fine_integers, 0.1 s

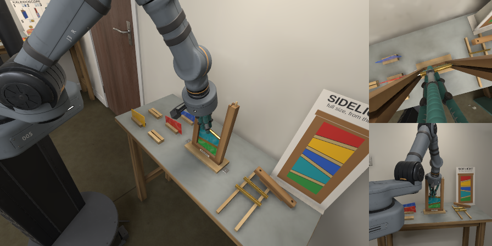R 552 312 144, 16 36 -92, 99 -4 16, 14. Base. Camera 627 -219 591, -23 74 -63, 94 34 7
55170,31215,14424,-20889,-20776,-5617,1424,0,0,0

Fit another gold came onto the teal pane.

55249,31393,14413,-20873,-20781,-5672,973,4,16,2
